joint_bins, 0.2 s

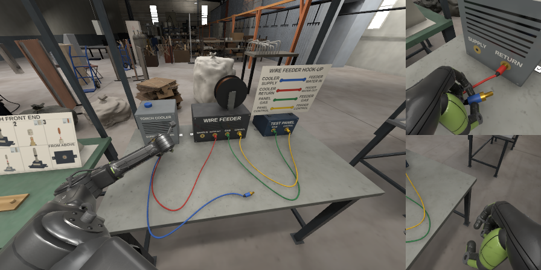R joints 34 82 -18 136 67 -84 104, 408 -309 250, 24 44 -87, 70 -70 -16, 12, tips 17 27 106, 17 67 108, 6 43 74, -10 40 66, -21 39 60. L joints 20 56 -23 105 19 -92 129, 491 469 68, 50 -4 -86, 11 -99 11, 3, tips 18 -33 106, 19 -59 108, 7 -45 63, -10 -43 56, -22 -42 51. Torso joints 435. Base. Camera 98 41 598, 70 37 -61, 47 -88 0

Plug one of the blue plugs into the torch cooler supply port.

128 128 128 128 128 129 128 33 128 128 128 128 128 128 128 128 128 128 128 128 128 128 128 121 133 141 110 134 132 138 0 128 128 128 128 128 128 128 128 128 128 128 128 128 128 128 128 128 128 128
